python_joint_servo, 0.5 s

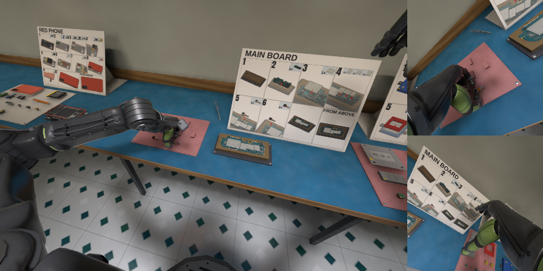R joints 113 43 -67 81 -102 101 -144, 533 -253 326, 0 0 -100, 100 0 0, 96, tips 15 -12 123, 21 106 124, 4 106 125, -13 107 122, -28 104 102. L joints 67 63 -67 124 51 -77 59, 467 242 12, 0 0 -100, -100 0 0, 9, tips 18 -30 106, 18 -64 108, 7 -43 74, -10 -40 66, -21 -39 60. Torso joints 230. Base. Head 16 44. Camera 100 23 443, 69 20 -70, 27 -96 0
right.servo_j([1.975, 0.743, -1.176, 1.419, -1.784, 1.768, -2.522])
right.gripper.move(0.096)
right.move_thumb(0.015, -0.012, 0.123)
right.move_index(0.021, 0.106, 0.124)
right.move_middle(0.004, 0.106, 0.125)
right.move_ring(-0.013, 0.107, 0.122)
right.move_little(-0.028, 0.104, 0.102)
left.servo_j([1.172, 1.101, -1.175, 2.158, 0.892, -1.350, 1.038])
left.gripper.move(0.009)
left.move_thumb(0.018, -0.030, 0.106)
left.move_index(0.018, -0.064, 0.108)
left.move_middle(0.007, -0.043, 0.074)
left.move_ring(-0.010, -0.040, 0.066)
left.move_little(-0.021, -0.039, 0.060)
torso.move(0.230)
base.move(0.000, 0.000, 0.000)
head.move(0.278, 0.769)

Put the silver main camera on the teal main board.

left.servo_j([1.164, 1.102, -1.178, 2.159, 0.883, -1.343, 1.042])
left.gripper.move(0.007)
left.move_thumb(0.018, -0.032, 0.106)
left.move_index(0.018, -0.062, 0.108)
